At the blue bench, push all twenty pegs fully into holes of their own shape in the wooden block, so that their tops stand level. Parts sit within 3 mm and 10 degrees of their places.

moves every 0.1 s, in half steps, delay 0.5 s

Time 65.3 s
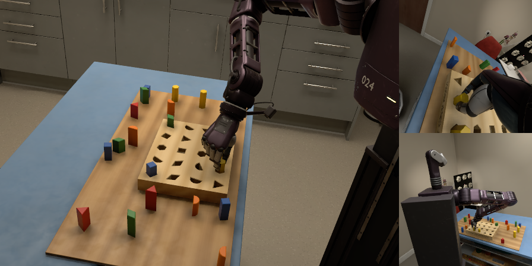C535 R522652434502600502444502417008t513524604i513551605m506538553r492535548l482535543e537573511

R501496498t500496500i500504500
R501498498t500493500i500509500m500500501r500500501l500499501
R501502498t500493500i499510500m500500503r500500503l500500502
R499500498t500496500i500507500m500498506r500499503l500499504
R499494498i500503500m500499506r500499506l500499502
R501476498500496500500m499500505l501498503
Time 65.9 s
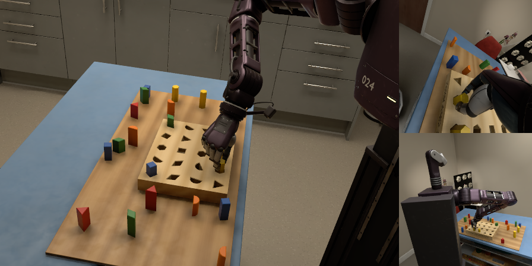C535 R522652434502600502444502417010t512522605i513552605m506538553r492535548l482535543e537573511

R503460491500488500500m499500504l501499503
R503454470500470500500m500500502l501499503
R504460444499452502500m500500501r500500501
R506480417498436501500l500500501
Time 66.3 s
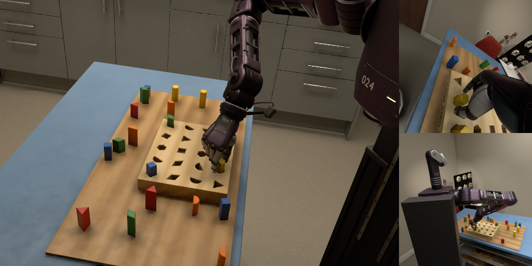C535 R522652434502600502444502417022t512515605i512562605m506537556r492535550l482535545e537573510

R506500402498430501500e413490413
R506512402498430501500
R505516413498440501500
R506520438498462501500e457504427
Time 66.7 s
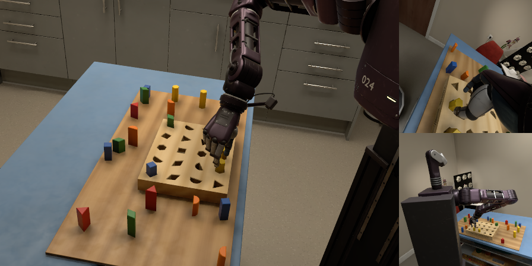C535 R522645432501600502453502412022t512515605i513563605m505536562r492534555l482533549e537570511

R505520463
R506514486500496500500
hold
hold
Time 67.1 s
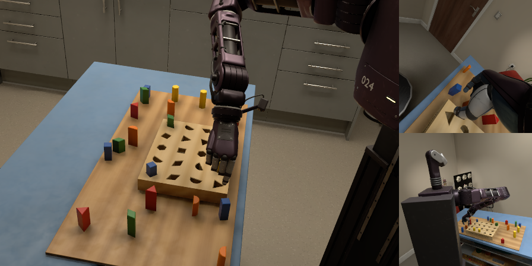C535 R523644414500600501499501400022t512515605i513563605m505536562r492534555l482533550e520568494

hold
R502522499t500506500i500495500
R502542499
R502538499t500505500i500495500
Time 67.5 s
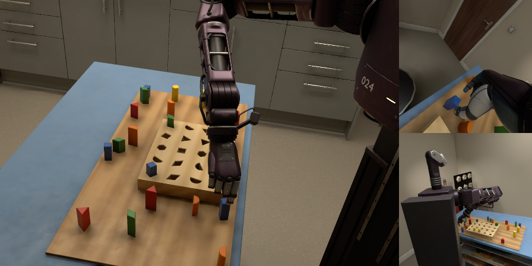C535 R524647405500600500516500401022t512515605i513563605m505536562r492534555l482533550e514569483

R502520499t500505500i500495500
Rt500504500i500495500
R501502498t500504500i500495500
R501500498t500504500i500494500
